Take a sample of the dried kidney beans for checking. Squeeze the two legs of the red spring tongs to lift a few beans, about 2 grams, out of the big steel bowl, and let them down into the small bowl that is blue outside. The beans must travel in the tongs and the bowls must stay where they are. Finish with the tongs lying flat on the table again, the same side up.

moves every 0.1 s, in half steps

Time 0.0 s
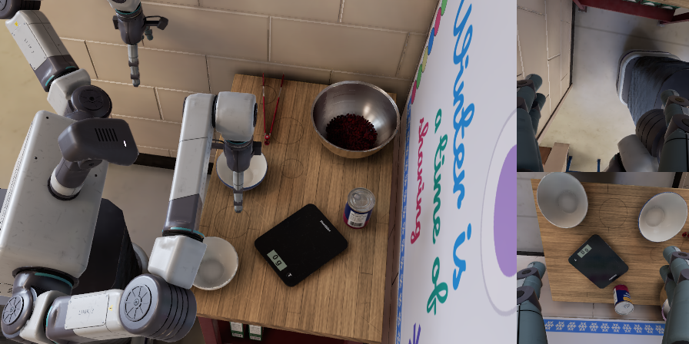C559 R489794421500600500505500600126t500425646i512574647m488574647e456754333 L426790505500600500495500400126t500575645i512426647m488426647e345771536

R499498497 L498498499t500499500i500501500m500501500
R498496495 L503496499500502500500t500494500i500506500m500506500
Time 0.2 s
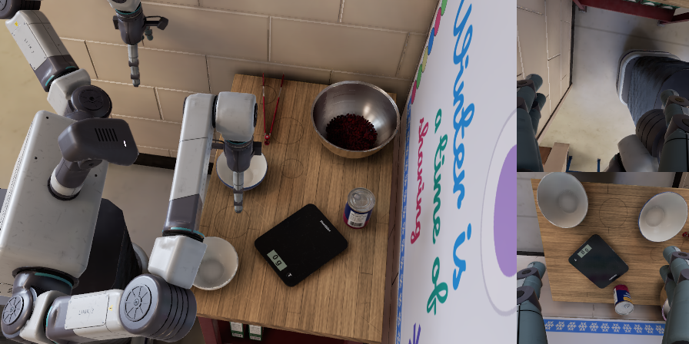C559 R489794421500600500505500600126t500425646i512574647m488574647e456754333 L426790505500600500495500400126t500574646i512427647m488427647e345771536

R497496492 L510496498500506500500t500488500i500512500m500512500
R496496483 L525496498500514500500t500489500i500512500m500512500
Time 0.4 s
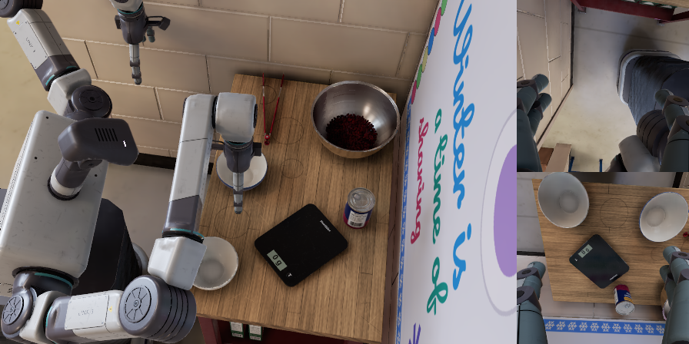C559 R489793421500600500505500600126t500425646i512574647m488574647e456754332 L427790505500600500492500400114t500566646i512435647m488435647e346770537

R497498472 L542498499501522503500t500490500i500511500m500511500
R497498462 L563498501501530503500t500493500i500511500m500511500e577468529
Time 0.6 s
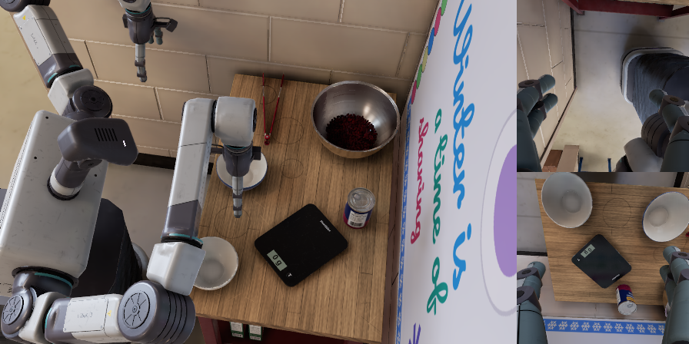C559 R489793417500600500505500600126t500425646i512574647m488574647e455754330 L432790505498600500483500401103t500561646i512441647m488441647e352769539

R497498457 L581498500501534503500t500495500i500511500m500511500e578446512
R494496454 L595496502501538503500t500495500i500511500m500511500e590442508
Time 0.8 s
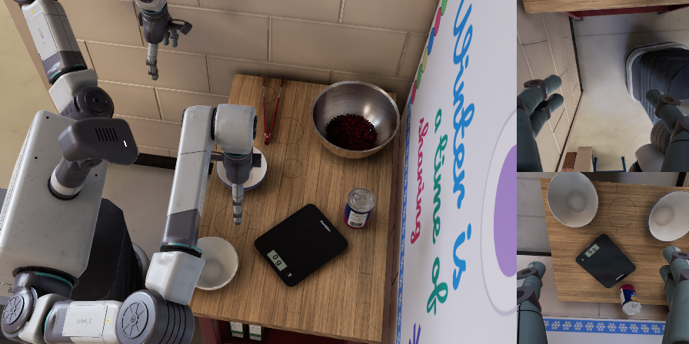C559 R489794413500600500505500600126t500425646i512574647m488574647e455755326 L442790506497600501471500404092t500558646i512448647m488448647e359764541

R495496452 L604496501501540503500t500494500i500511500m500511500e597434498
R496498453 L608502503501538503500t500492500i500504500m500504500e596438489
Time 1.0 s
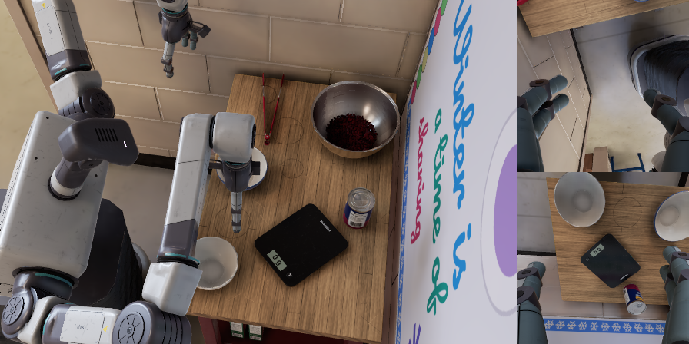C559 R489793408500600500505500600126t500425646i512574647m488574647e454755322 L453790506496600501458499409083t500554646i512454647m488454647e369758541

R496498453 L605508504502538501500t500491500i500505500m500505500e598448490
R494496454 L598520505502538501500t500491500e597470498
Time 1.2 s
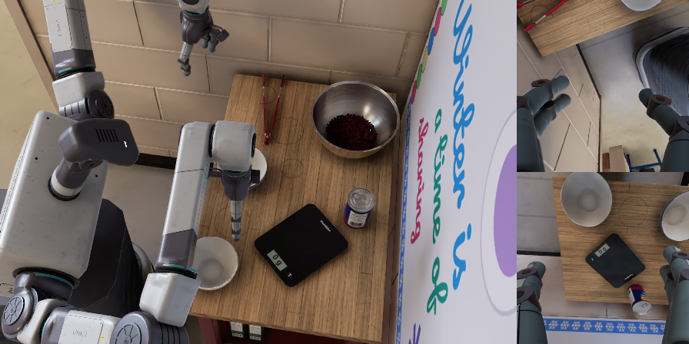C559 R489794404500600500505500600126t500425646i512574647m488574647e453756317 L464791507495600503446499416076t500548646i512456647m488456647e378752540

R494494454 L589532510502540501500t500500499i500504500m500504500e591484502
R496498455 L576552515504540502500t500492499i500510499m500510499
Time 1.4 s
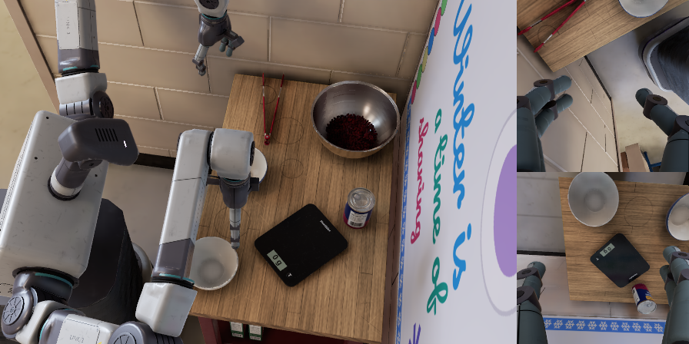C559 R488793399500600500505500600126t500425646i512574647m488574647e451756313 L473796508494600504434499425072t500547646i512458647m488458647e387750540

R496498455 L566566518504538502500t500499500i500500499m500500499
R497498457 L559580521504538500500t500497500i500501500m500501500
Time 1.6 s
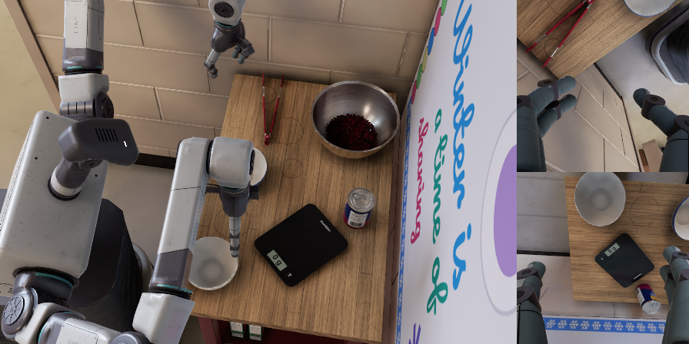C559 R488794395500600500505500600126t500425646i512574647m488574647e450757309 L480803510493600506425499434066t500544646i512461646m488461646e394751541

R495496461 L553588523503538499500i500496500m500496500
R496496470e491504481 L549594523502538501500
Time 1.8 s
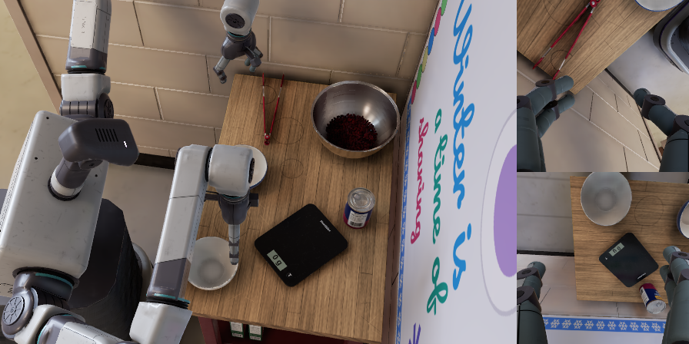C559 R488794391500600500505500600126t500425646i512574647m488574647e449758306 L486813513494600508416499445067t500544645i512460646m488460646e399754543

R495498481 L547592522504538502500i500498500m500498500
R497496488 L548596525504540500500
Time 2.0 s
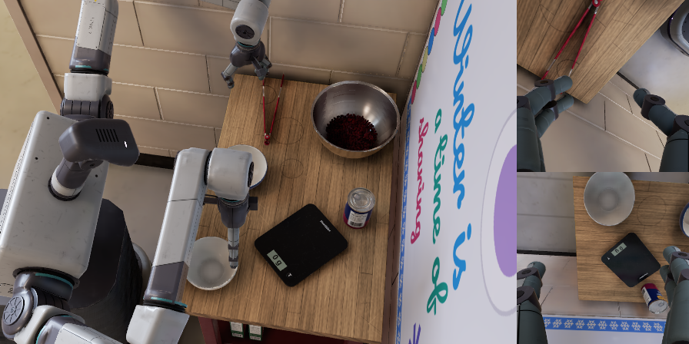C559 R488794389500600500505500600126t500425646i512574647m488574647e448758304 L491824516494599510409499458068t500543645i512459646m488459646e405757544

L548592525504538500500
L546588524504538500500
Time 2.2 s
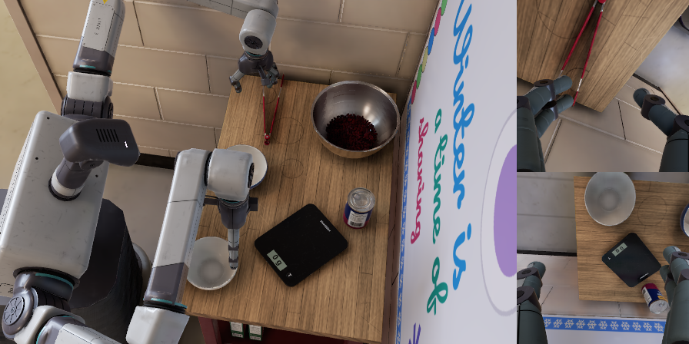C559 R488793389500600500505500600126t500425646i512574647m488574647e448758304 L496834518495599512404499471068t500543645i512458646m488458646e410760544

R498498499 L543582521503538497500
L536572518503536497500
